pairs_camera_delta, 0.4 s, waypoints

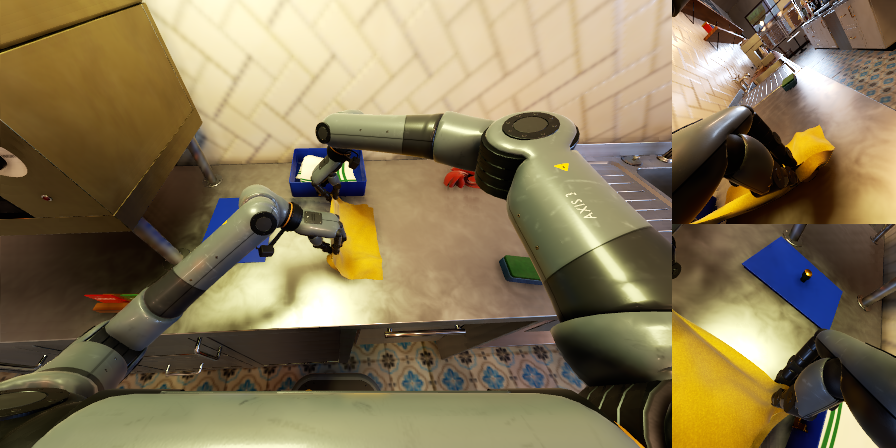R -13 -85 696, 28 60 75, -96 19 21, 0, tips 16 38 124, 24 51 125, 6 49 124, -14 43 56. L -4 63 576, 27 59 77, -96 23 16, 0, tips 16 -34 125, 24 -48 124, 6 -47 124, -14 -43 56. Base. Head 0 52. Camera 1465, 0 -62 -78

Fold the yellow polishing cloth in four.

R: position x=-63 y=+23 z=+31 rotation rx=+0.6 ry=+4.0 rz=-3.1 thumb thumb_x=+5 thumb_y=+33 thumb_z=-16 index index_x=-1 index_y=-18 index_z=-8 middle middle_x=+0 middle_y=-14 middle_z=-9 ring ring_x=+0 ring_y=+0 ring_z=+0 | L: position x=-64 y=+26 z=+31 rotation rx=-0.2 ry=+4.5 rz=-3.5 thumb thumb_x=+5 thumb_y=-37 thumb_z=-18 index index_x=-1 index_y=+17 index_z=-8 middle middle_x=+0 middle_y=+14 middle_z=-9 ring ring_x=+0 ring_y=+1 ring_z=+0 | base forward=+0 left=+0 turn_left=+0.0
